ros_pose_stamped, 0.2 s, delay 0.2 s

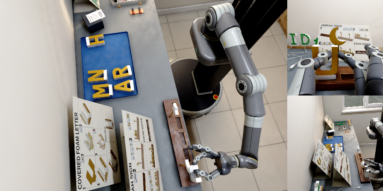R 299 698 120, 99 -3 13, -3 -100 -2, 14, tips 0 -21 175, 30 95 177, 0 17 178, -30 95 176. Base. Camera 562 663 1125, -6 -35 -94, -99 15 0
pose: {position: {x: 0.2990, y: 0.6979, z: 0.1204}, orientation: {x: 0.659, y: -0.016, z: 0.752, w: 0.006}}
gripper: {position: 0.0143}
thumb: {thumb_x: 0.0000, thumb_y: -0.0210, thumb_z: 0.1753}
index: {index_x: 0.0303, index_y: 0.0948, index_z: 0.1765}
middle: {middle_x: 0.0000, middle_y: 0.0166, middle_z: 0.1779}
ring: {ring_x: -0.0303, ring_y: 0.0946, ring_z: 0.1760}
base: {forward: 0.0000, left: 0.0000, turn_left: 0.000}

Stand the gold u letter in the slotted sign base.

pose: {position: {x: 0.2998, y: 0.6973, z: 0.1069}, orientation: {x: 0.659, y: -0.016, z: 0.752, w: 0.006}}
gripper: {position: 0.0003}
thumb: {thumb_x: 0.0000, thumb_y: -0.0159, thumb_z: 0.1735}
index: {index_x: 0.0303, index_y: 0.0953, index_z: 0.1759}
middle: {middle_x: 0.0000, middle_y: 0.0084, middle_z: 0.1751}
base: {forward: 0.0001, left: 0.0000, turn_left: 0.000}
